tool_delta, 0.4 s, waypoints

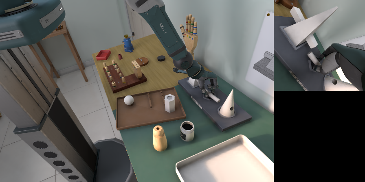R 245 565 576, 13 95 -28, 91 0 42, 4, tips 15 32 124, 16 60 125, 6 43 72. Camera 602, -11 65 76, 99 17 0

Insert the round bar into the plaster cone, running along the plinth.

R488498484500501502496t501511497i501491497m500500495
